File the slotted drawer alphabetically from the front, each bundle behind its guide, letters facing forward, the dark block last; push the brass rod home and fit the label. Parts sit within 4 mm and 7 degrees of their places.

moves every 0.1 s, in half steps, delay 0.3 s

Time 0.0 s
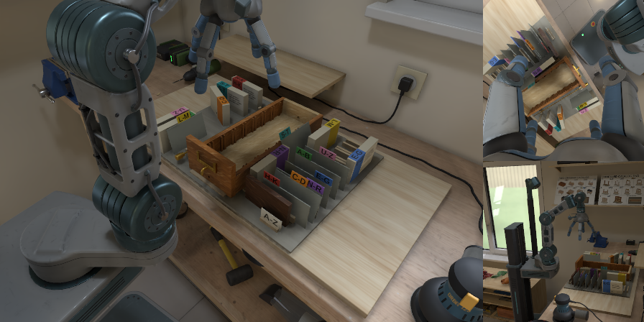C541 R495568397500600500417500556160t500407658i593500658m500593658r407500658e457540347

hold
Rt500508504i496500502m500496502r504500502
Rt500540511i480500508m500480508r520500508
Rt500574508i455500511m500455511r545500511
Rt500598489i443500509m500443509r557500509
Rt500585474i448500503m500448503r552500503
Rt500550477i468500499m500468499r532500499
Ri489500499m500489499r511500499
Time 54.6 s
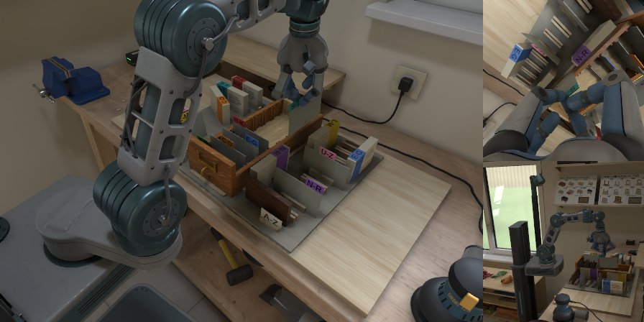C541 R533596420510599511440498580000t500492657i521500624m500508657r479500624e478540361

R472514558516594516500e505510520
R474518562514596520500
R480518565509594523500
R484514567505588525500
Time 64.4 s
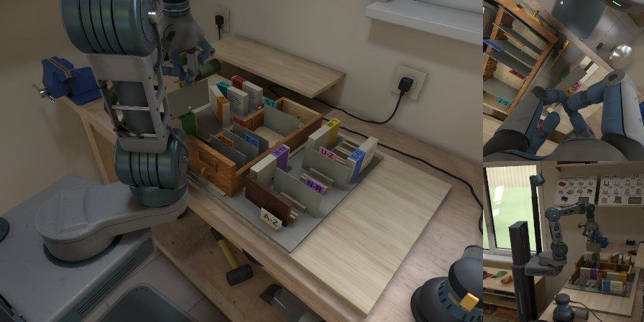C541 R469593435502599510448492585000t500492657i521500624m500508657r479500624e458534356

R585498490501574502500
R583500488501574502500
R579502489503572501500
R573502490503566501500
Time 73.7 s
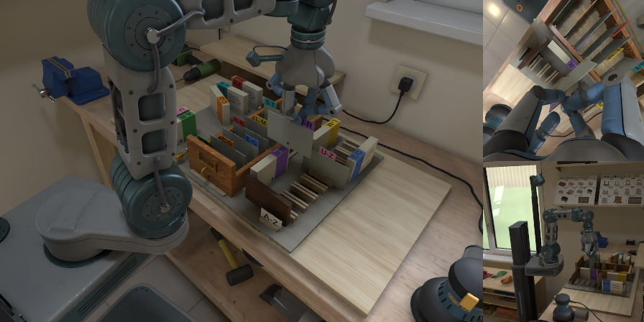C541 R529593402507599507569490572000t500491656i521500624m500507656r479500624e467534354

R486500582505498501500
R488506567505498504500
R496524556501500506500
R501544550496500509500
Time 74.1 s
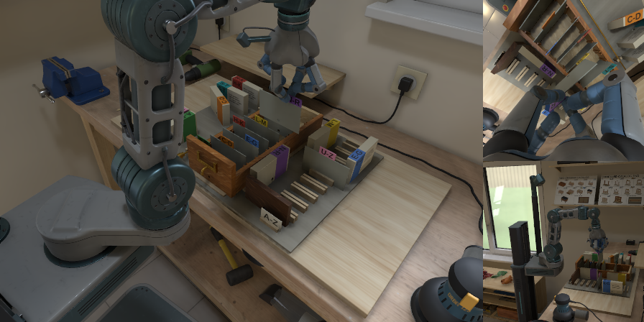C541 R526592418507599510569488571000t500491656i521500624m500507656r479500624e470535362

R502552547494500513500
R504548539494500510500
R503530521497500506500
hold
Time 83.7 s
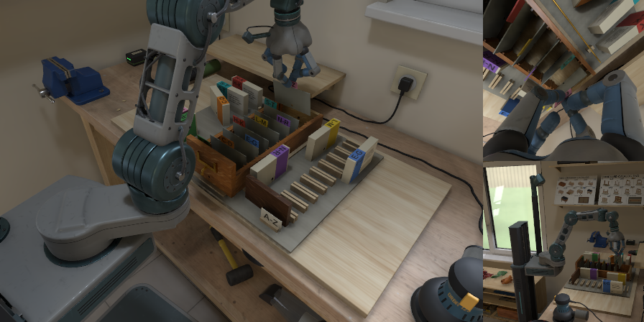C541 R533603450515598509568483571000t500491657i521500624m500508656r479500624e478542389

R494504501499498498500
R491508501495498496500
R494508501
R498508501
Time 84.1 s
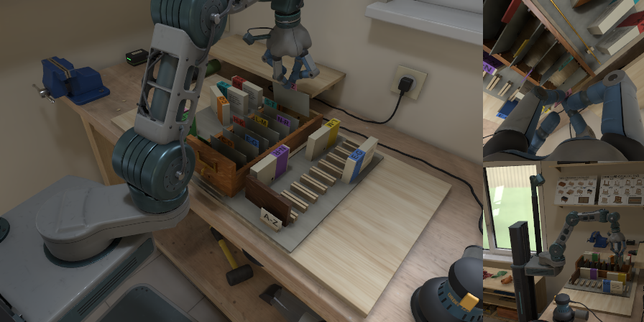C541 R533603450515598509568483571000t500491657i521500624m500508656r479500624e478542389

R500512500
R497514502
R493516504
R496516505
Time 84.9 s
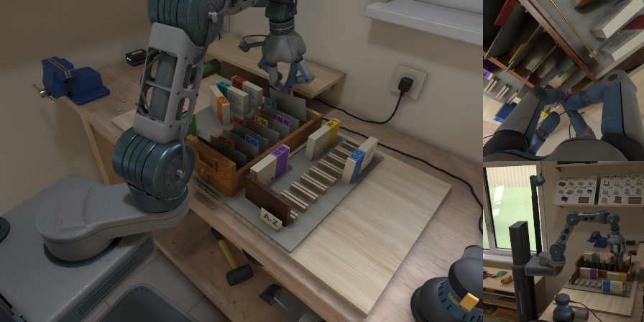C541 R531609451516598507567484572000t500491657i521500624m500508656r479500624e478543391

R512530505495500512500
R507528500495500512500
R503520498497500511500
R502512499498500508500
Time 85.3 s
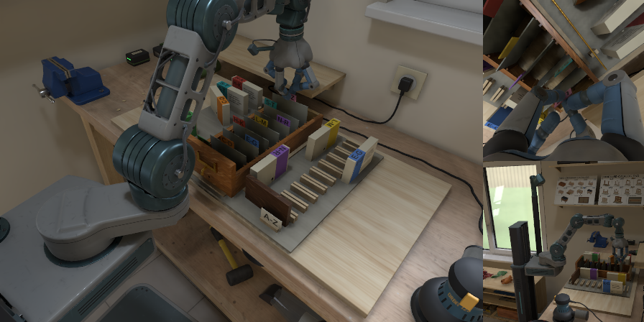C541 R535615453507600502569494572000t500491657i521500624m500508656r479500624e485548397

hold
hold
hold
Rt500491499m500507500
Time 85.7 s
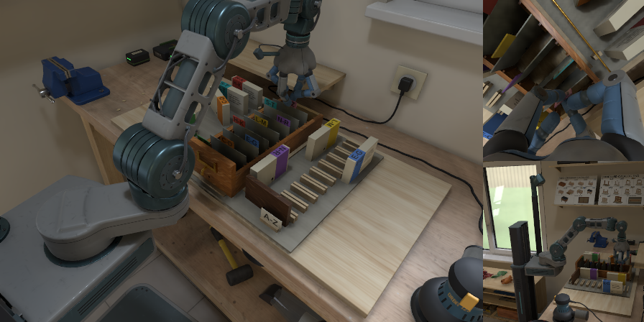C541 R536619453500600500569500572000t500491657i521500624m500508656r479500624e489551399

hold
Rt500491499
Rt500490501m500506500
Rt500495502m500507501
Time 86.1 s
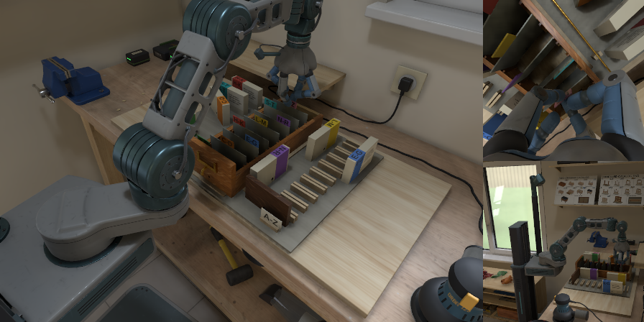C541 R536619453500600500569500573002t500488656i521500624m500509656r479500624e489551398

Rt500498502
Rt500502501
hold
hold
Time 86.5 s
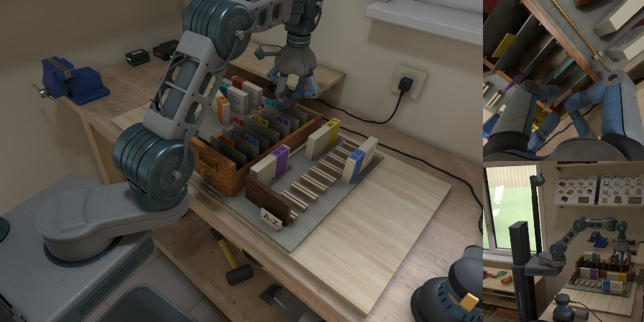C541 R536619453500600500569500573021t500478657i521500624m500517656r479500624e489551398

R500480500505500497500m500500501
R499464498509500492500
R498470497
hold
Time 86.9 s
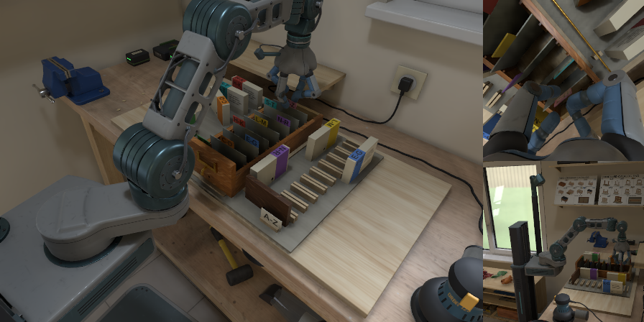C541 R536618453501600501569499572021t500480657i521500624m500520657r479500624e488550397

hold
hold
R500498500t500487500m500506499
Rt500486500
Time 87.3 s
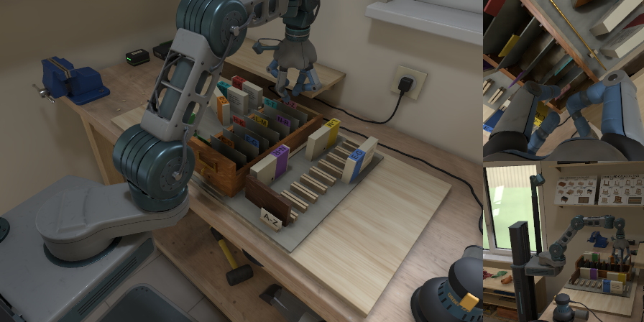C541 R536614453503600504569495572021t500480657i521500624m500520658r479500624e487548395

Rt500473506m500516504
Rt500472505m500516504
Rt500471503m500516504
Rt500478499m500516503
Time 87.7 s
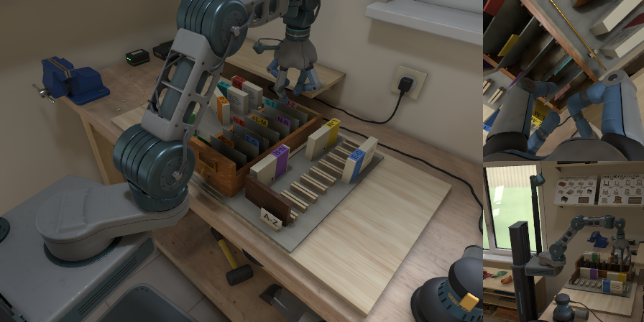C541 R536614453503600504569495572043t500465659i521500624m500527658r479500624e487549395

Rt500480497m500516502
Rt500481495m500517501
Rm500514500
Rm500513499
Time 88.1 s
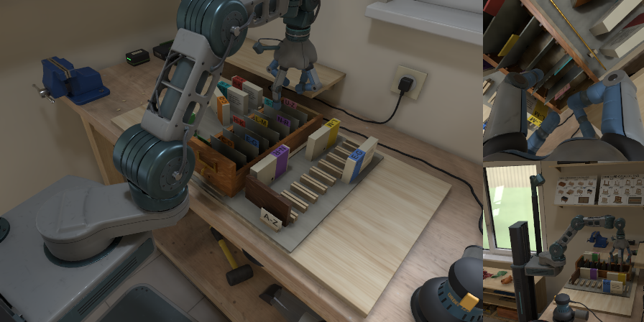C541 R536614453503600504569495572095t500433661i521500624m500546663r479500624e487549395

Rm500512498
Rm500512498
R497500499m500512498
R486494496m500512497
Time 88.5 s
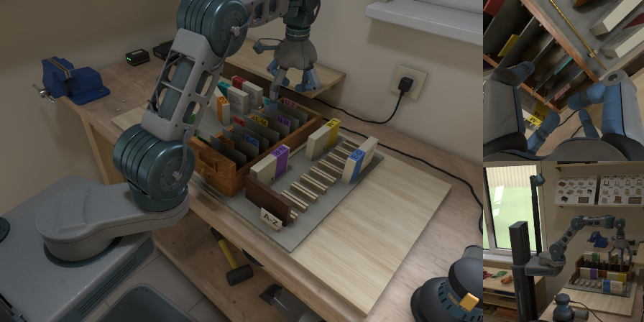C541 R536614453503600504569495572126t500419657i521500624m500564662r479500624e487549395

R468490493498500501500m500511497
R439488487496500505500m500508497
R411490482492500507500e462476471
R395490478e452470458
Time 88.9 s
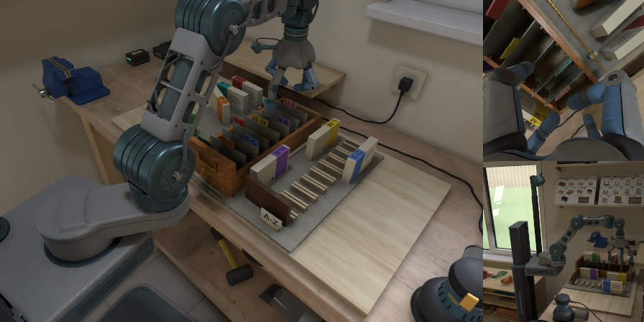C541 R533613452503600504569495572138t500419657i521500624m500576659r479500624e485547394

R388492475m500501500
R392498477
R397506479
R395512478
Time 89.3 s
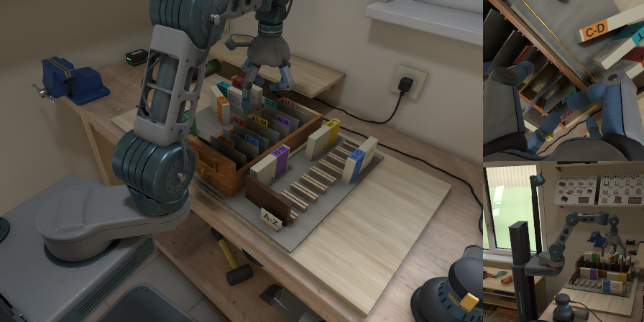C541 R511611448501600501569499572142t500419657i521500624m500580657r479500624e475540385

R386514476
R384516475
R384516475
R385516477
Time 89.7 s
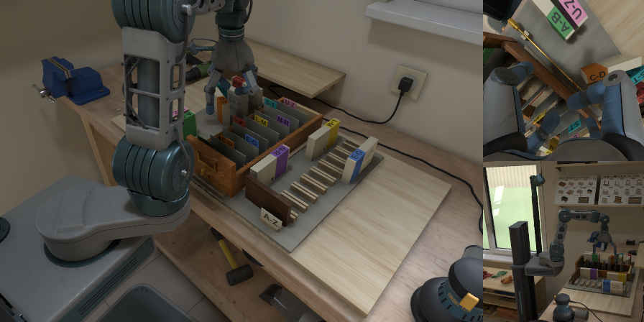C541 R488613443501600501569499572143t500419657i521500624m500581658r479500624e465536375

R392516477499502503500
R414516483
R440514489
R469508495
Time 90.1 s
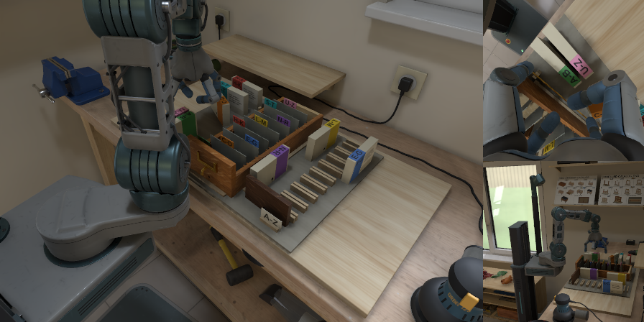C541 R464617438501600501569499572143t500419657i521500624m500581658r479500624e460534368

hold
hold
hold
hold
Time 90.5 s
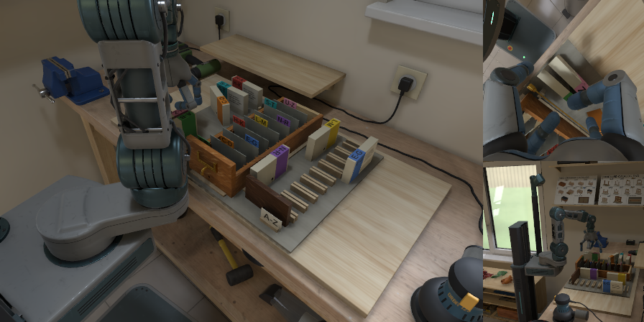C541 R456619436500600501570499572143t500419657i521500624m500581658r479500624e459534367

R500516500
R500532500
R498536501498498501500
R500530500
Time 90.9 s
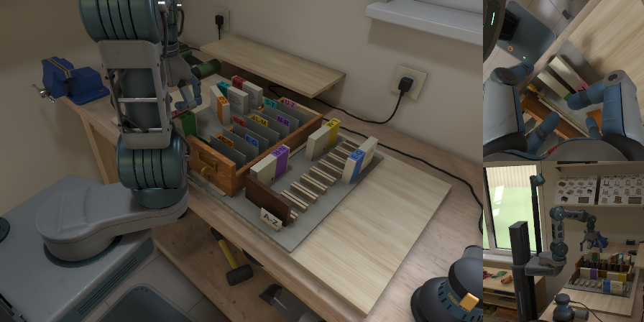C541 R456620436500600501570500572143t500419657i521500624m500581658r479500624e459534367

R500518500
hold
hold
hold
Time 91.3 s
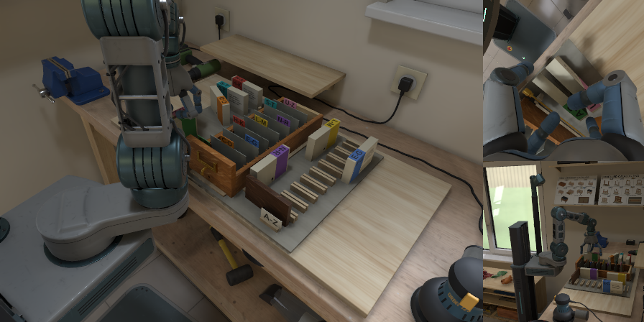C541 R456626436499600500569501572143t500419657i521500624m500581658r479500624e459534370

Rt500511500m500485502
Rm500484502
Rm500484502
Rm500484501
Rm500484500
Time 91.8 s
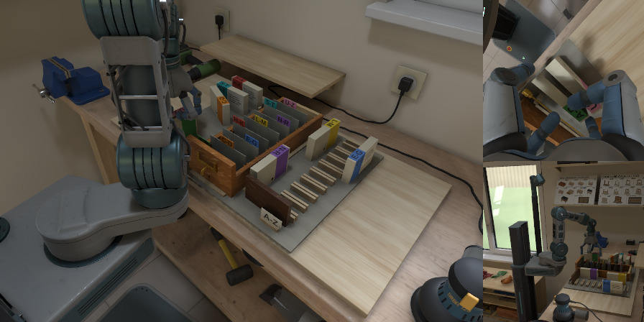C541 R456626436499600500569501572125t500427657i521500624m500571659r479500624e459534370

Rt500504501m500484500
Rt500508502
Rt500512502
Rt500516502
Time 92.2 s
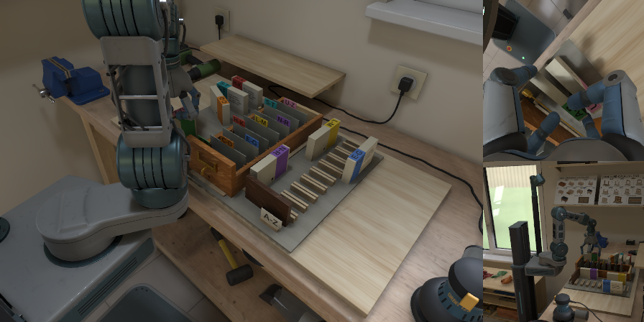C541 R456626436500600500569500572121t500426657i521500624m500565660r479500624e459534370

Rt500518501
hold
R501500502
R501496502
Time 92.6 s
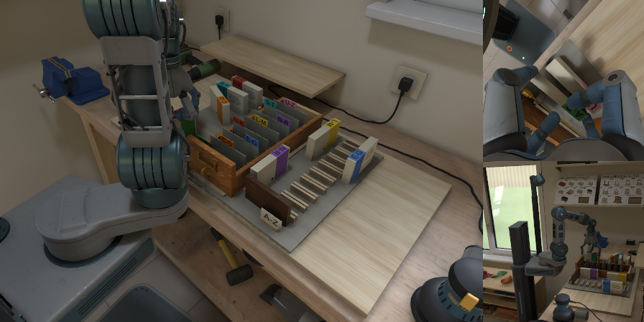C541 R456626436499600499569501572120t500429658i521500624m500567660r479500624e459534370

R500476500
R500450500501500497500
R500422500
R500402500
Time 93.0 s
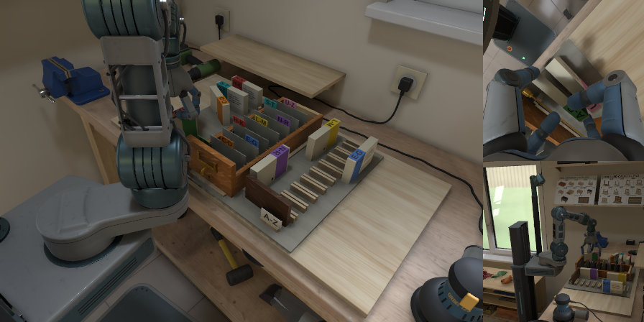C541 R456624437499600500569501572119t500431658i521500624m500570659r479500624e459534369

R504412495500494500500
R510434489500486500500
R524456474502468499500
R539468459503448498500
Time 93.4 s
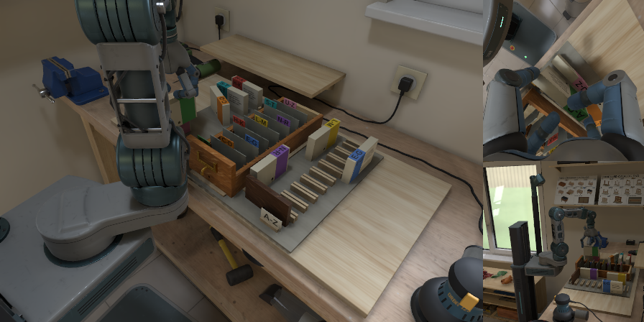C541 R456606436500600500568499573120t500431658i521500624m500570659r479500624e459534364

R548472444508432498500
R554472438511426496500
R556478437509422495500
R555486440506420494500e491500441
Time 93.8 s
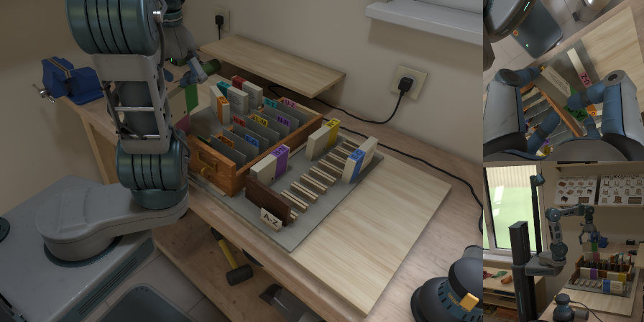C541 R464598428500600504538496592120t500431658i521500624m500570659r479500624e459535354

R557496443501420495500
R557500443500422496500
R555502447498424497500
R551504449498428497500
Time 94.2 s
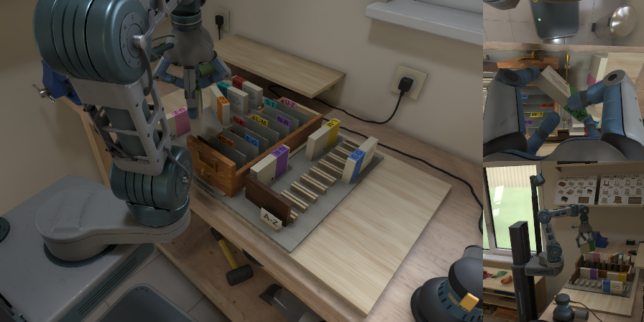C541 R476595415500600510480490598120t500431658i521500624m500570659r479500624e457535340

R540506461498444497500
R527508475499462498500
R515528489496482500500
R507548500493494504500
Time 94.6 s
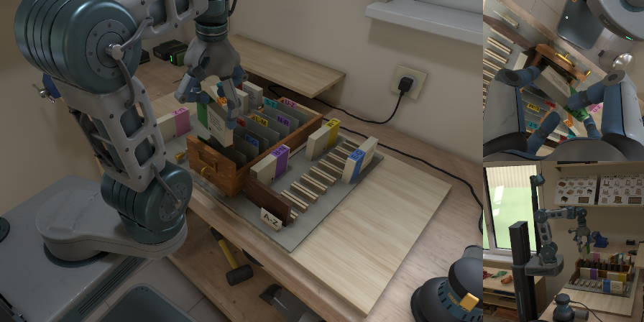C541 R486596405497600508435492575120t500431658i521500624m500570659r479500624e455535337

R502554503
R501546502
R499526498
hold
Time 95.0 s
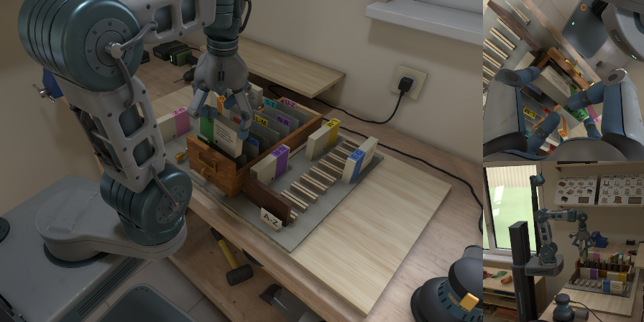C541 R489605404494600505428493569120t500431658i521500624m500570659r479500624e456534339

R500500500499500498500
hold
hold
hold
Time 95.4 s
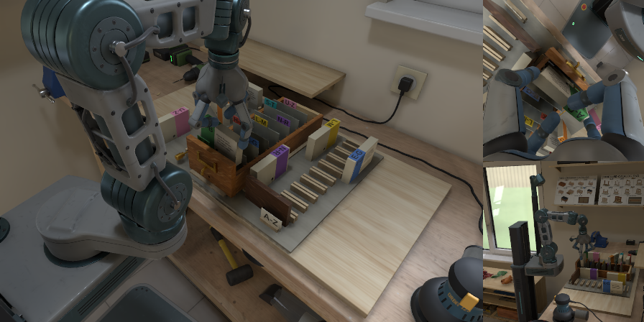C541 R489609404495600504428493569120t500431658i521500624m500570659r479500624e456534339

hold
R500502500
R502506499
R502510496
R504514495
R504516495
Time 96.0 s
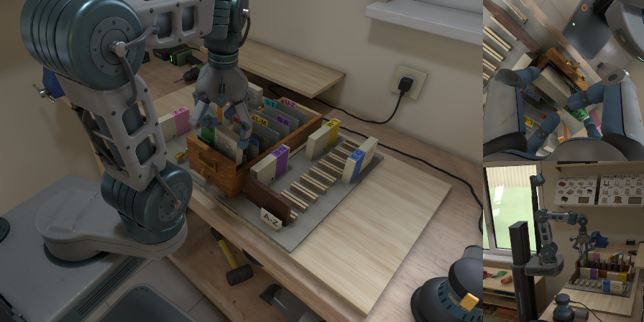C541 R489609403495600504428494569120t500431658i521500624m500570659r479500624e456534339

R502516496
R500520500499500498500
R496526505498500497500
R494528506498500497500
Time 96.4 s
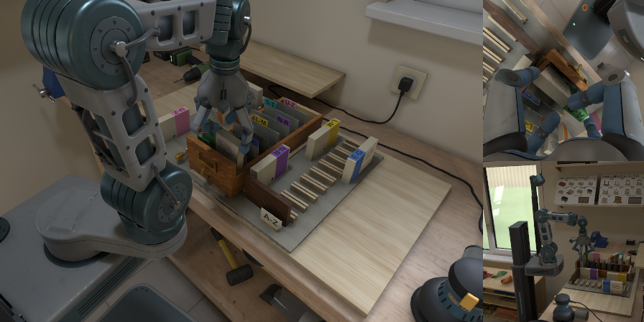C541 R490612403495600504428494569120t500431658i521500624m500570659r479500624e456534339

R495526503498500497500
R495526503496498498500
R497526502495500496500
R498520504
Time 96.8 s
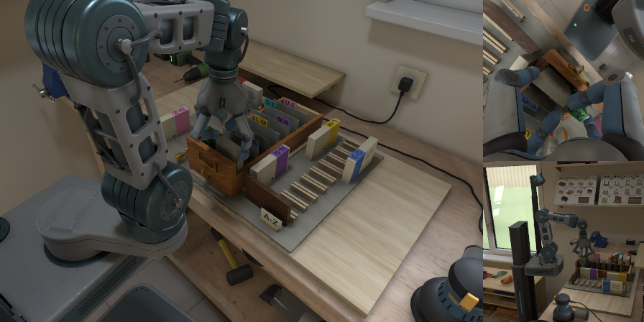C541 R489618403497600503428496570120t500431658i521500624m500570659r479500624e457534340

R498512501499500498500
R498504501
hold
hold
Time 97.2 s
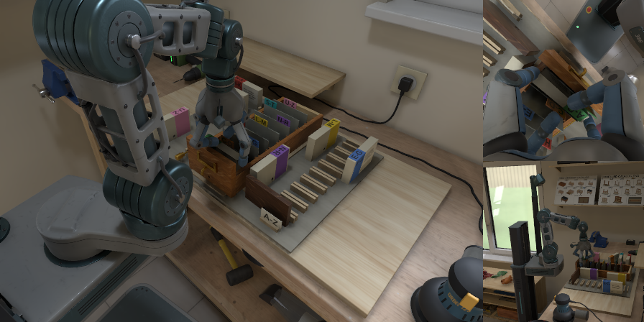C541 R488623403500600500428500570120t500431658i521500624m500570659r479500624e458534343

Rt500489500m500507500
Rt500487500m500509499
Rt500486499m500511499
Rm500510498
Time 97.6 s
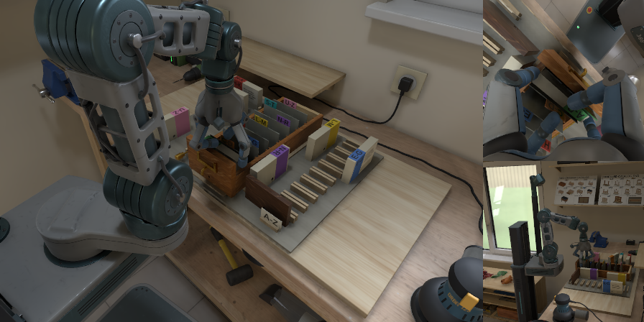C541 R488623404500600500428500569120t500431658i521500624m500570659r479500624e458534343

Rt500499499m500505499
Rt500502500m500502499
hold
Rm500499500
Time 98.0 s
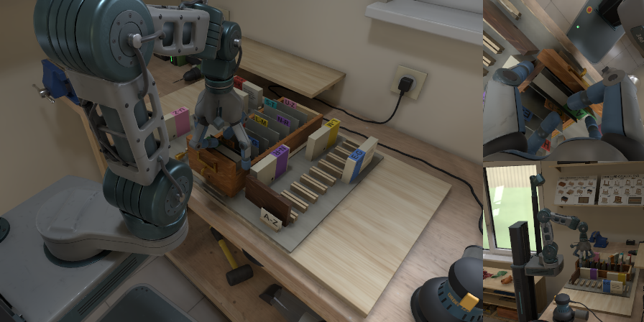C541 R488623404500600500428500569145t500417658i521500624m500581658r479500624e458534343

Rm500499500
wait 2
R500480500
R500462504
R499464522500504500500
R497474546500508500500
R495476579499514498500
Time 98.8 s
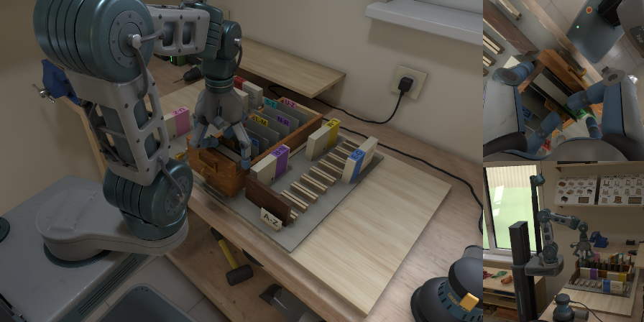C541 R488620404500600500428500569143t500419658i521500624m500581658r479500624e458534342

R493476604499518498500
R491480619500520500500
R491486623500522500500
R493490622500522500500
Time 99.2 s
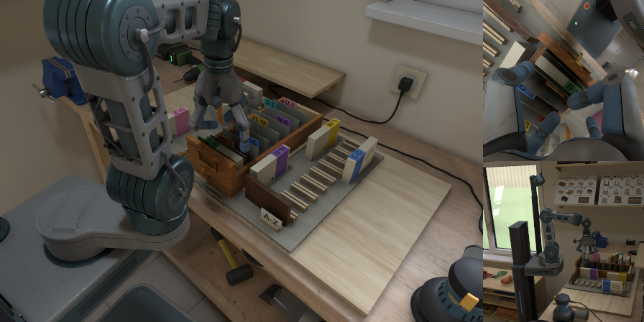C541 R488614416500600500434500575143t500419658i521500624m500581658r479500624e461534354

R493494620502522499500
R493502604502518499500e515518589
R494512585502514499500e511520575
R495526582503514501500
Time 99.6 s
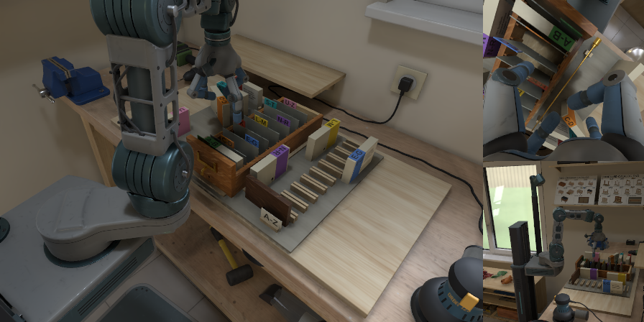C541 R486611442500600499446501584143t500419658i521500624m500581658r479500624e464536378

R495538591503516501500
R495538579502514499500
R497530555502510499500
R499514526
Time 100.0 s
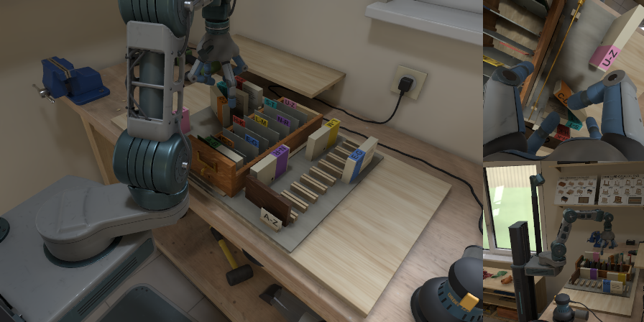C541 R484615462500600499457500590143t500419658i521500624m500581658r479500624e466541396

R501504509502502499500
hold
hold
R500512500
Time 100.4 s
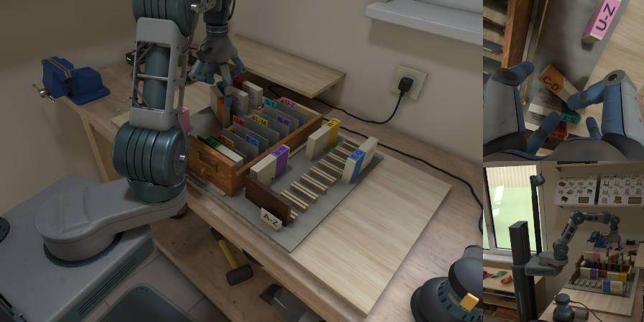C541 R484620472500600500463500593143t500419658i521500624m500581658r479500624e466544403

R500526500
R499530498
R501524497
R502512499
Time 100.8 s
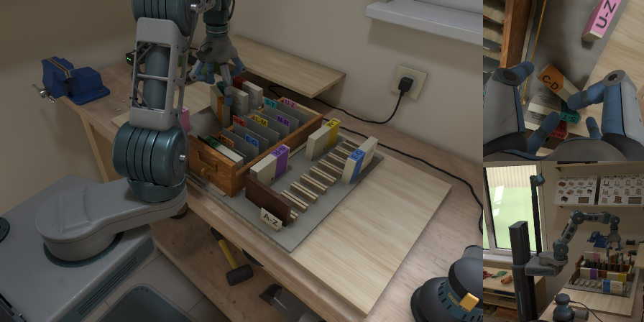C541 R484622472500600500463500593143t500419658i521500624m500581658r479500624e466544404

R500504500
hold
hold
Rt500511500m500493500
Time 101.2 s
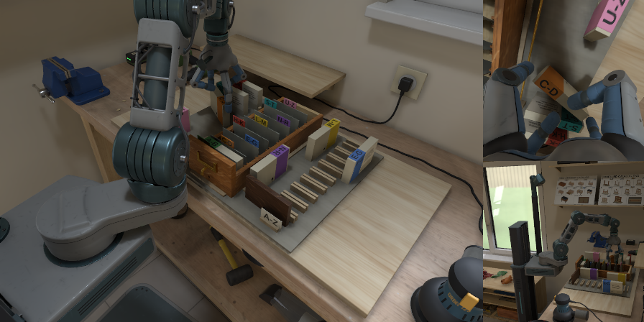C541 R484626472500600500463500593143t500419658i521500624m500581658r479500624e467544404

Rm500484503
Rm500484502
Rm500484501
Rt500502499m500484501
Rt500504499m500484500
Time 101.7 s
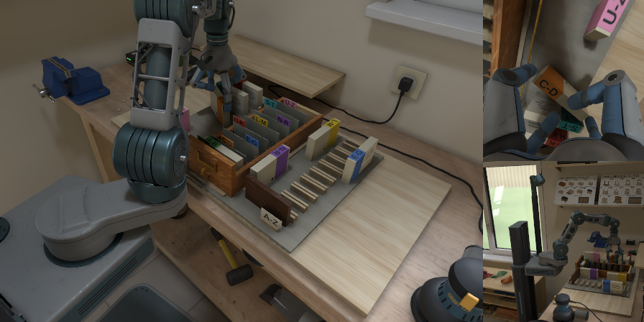C541 R484626472500600500463500593125t500428658i521500624m500572659r479500624e467544404

Rt500507499m500484500
Rt500510500m500484500
R500500500t500514501m500484500
Rt500517503
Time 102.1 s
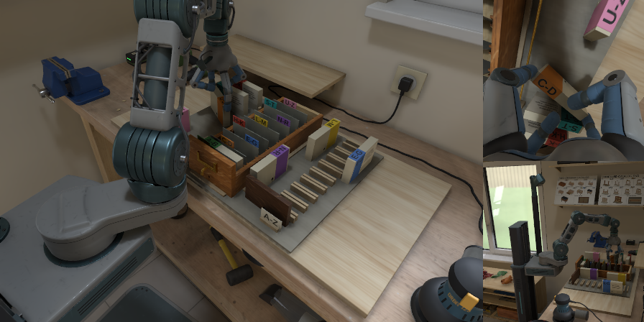C541 R484626472500600500463500593120t500426656i521500624m500565660r479500624e467544404

hold
hold
R500474500
R500448500
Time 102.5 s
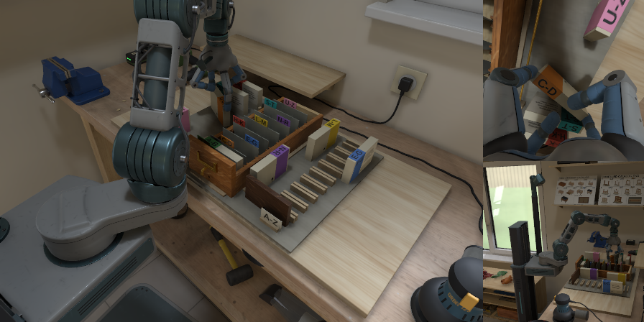C541 R484626472500600500463500593119t500429658i521500624m500567660r479500624e467544404

R501436495500506500500
R503440485500518500500
R507450468500542500500
R511462447498564501500
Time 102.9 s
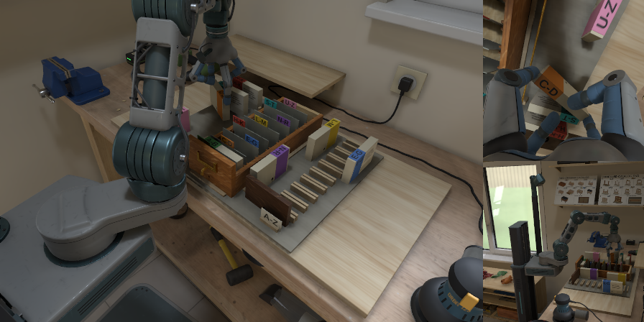C541 R484617472500600500465500593119t500430658i521500624m500569660r479500624e466543402

R514468436497580499500
R515468431498588501500
R513468427501590502500
R515468422503590501500
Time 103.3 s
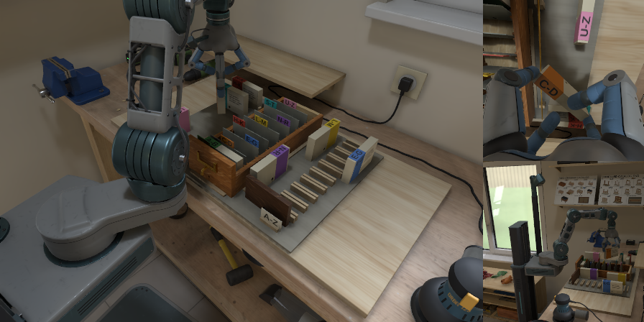C541 R486608462500600500507500600119t500430658i521500624m500569660r479500624e465539393

R515466422504590502500
R511466424505588504500e491490422
R511470431505580504500e492494431
R509476439505572504500
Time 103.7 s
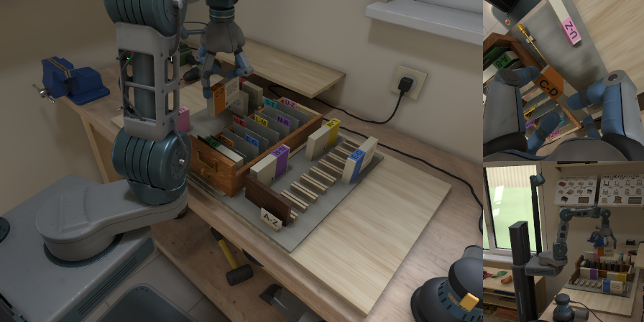C541 R489602446500600502568499574119t500430658i521500624m500569660r479500624e463535377

R510488446503570505500
R509496444503572505500
R514496436501580506500
R515496431501588509500
